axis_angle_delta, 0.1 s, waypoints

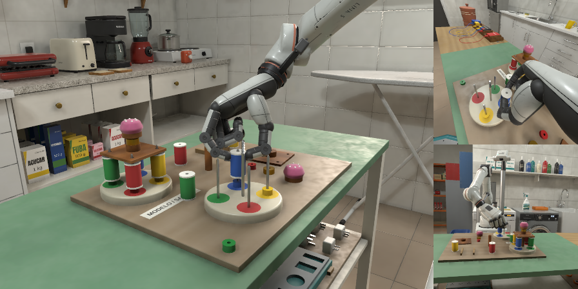R 538 61 83, -27 37 -89, 79 61 1, 13, tips 24 42 154, 25 88 156, 9 64 89, -15 61 79, -31 60 72. Camera 157 641 339, 57 -76 -30, -81 -59 -2

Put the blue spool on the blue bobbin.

position: 0.0 0.1 -1.1; rotation: -0.79 0.26 0.56 0.7; gripper: 0.0; thumb: 0.1 0.6 -0.2; index: 0.1 -0.7 -0.3; middle: 0.0 -0.1 0.0; ring: 0.0 0.0 0.0; little: 0.1 0.0 0.0
